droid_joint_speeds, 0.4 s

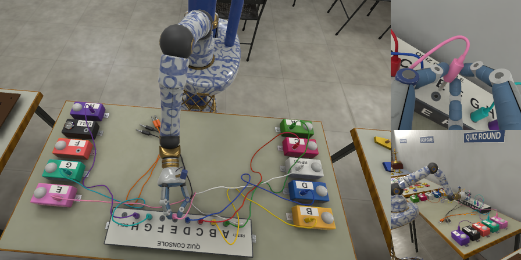R joints 10 59 1 98 -21 -57 98, 767 -33 123, 97 16 -18, 16 -99 -1, 17, tips 0 -19 146, 14 7 145, -14 7 145. Torso joints 526. Base. Camera 857 23 844, -49 -1 -87, -7 100 3

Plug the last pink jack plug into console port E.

[0.02, 0.14, 0.01, -0.09, 0.00, -0.06, -0.02, 0.99, 0.000, 0.000, 0.000, 0.000, 0.000, 0.000, 0.000, 0.000, 0.000, 0.000, 0.000, 0.000, 0.000]
